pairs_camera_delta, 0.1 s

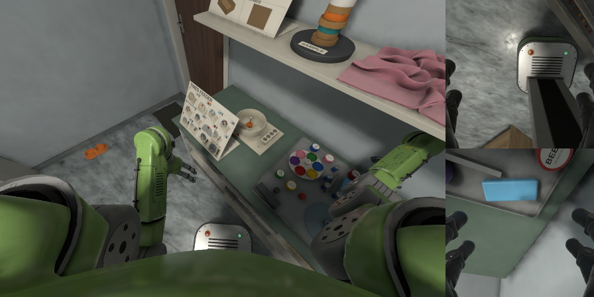R 759 140 698, 28 62 73, 44 -76 48, 107, tips 18 -61 146, 18 61 147, -18 60 147, -18 -60 147. L -196 115 633, 0 53 85, 100 5 -3, 126, tips 18 74 147, 18 -74 147, -18 -74 147, -18 74 147. Base. Camera 808, 0 -53 -85

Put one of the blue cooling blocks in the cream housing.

R: position x=-1 y=-1 z=+0 rotation rx=-0.1 ry=+0.1 rz=+0.0 grip=+1 thumb thumb_x=+0 thumb_y=-1 thumb_z=+0 middle middle_x=+0 middle_y=+0 middle_z=+0 ring ring_x=+0 ring_y=+0 ring_z=+0 | L: position x=-1 y=+0 z=+1 rotation rx=-0.1 ry=+0.1 rz=-0.1 | base forward=-23 left=-22 turn_left=+0.0
